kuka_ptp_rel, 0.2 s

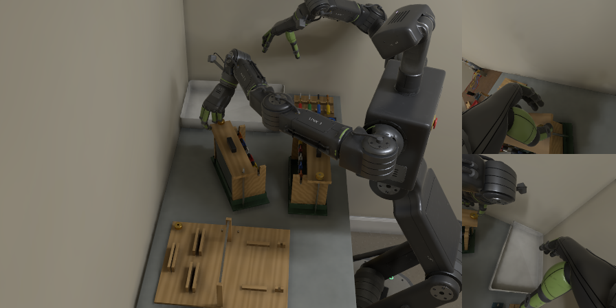R joints 87 58 -58 117 -109 96 -129, 471 -249 329, 0 0 -100, 100 1 0, 96, tips 15 -12 123, 21 106 124, 4 106 125, -13 107 122, -28 104 102. L joints 88 -14 -88 35 53 -106 114, 608 12 176, 0 0 -100, -33 -94 0, 36, tips 21 -23 124, 24 -75 125, 6 -74 126, -10 -41 65, -22 -39 59. Torso joints 448. Base. Camera -61 1376 1390, 30 -68 -67, -92 -40 -1

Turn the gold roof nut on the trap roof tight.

R: PTP_REL {A1 -0.29, A2 0.08, A3 -0.12, A4 0.29, A5 -0.24, A6 -0.21, A7 0.20}
L: PTP_REL {A1 -0.22, A2 2.59, A3 -0.65, A4 6.45, A5 1.49, A6 -1.82, A7 3.61}
L: GRIP(43.7)
L: SET_thumb({thumb_x -2.1, thumb_y 1.8, thumb_z 0.5})
SET_torso({t1 2.6})
